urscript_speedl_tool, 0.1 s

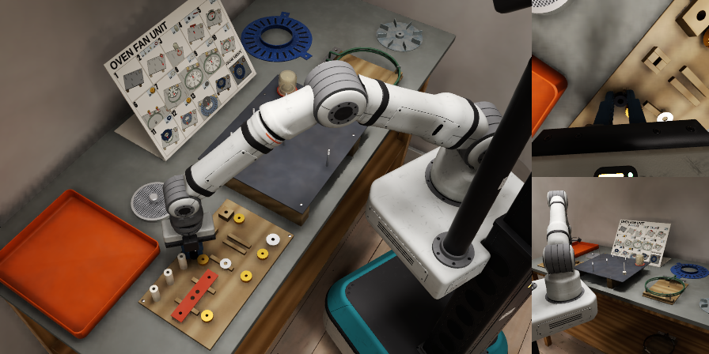R -168 1148 672, 0 100 0, 98 0 20, 19. Base. Camera 1170, 0 79 61, 100 0 0

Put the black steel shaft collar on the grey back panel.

speedl(in_tool([0.026, 0.026, -0.100, 0.00, 0.00, 0.00]), a=5)
rq_move(255)
set_base([0.000, 0.000, 0.00])
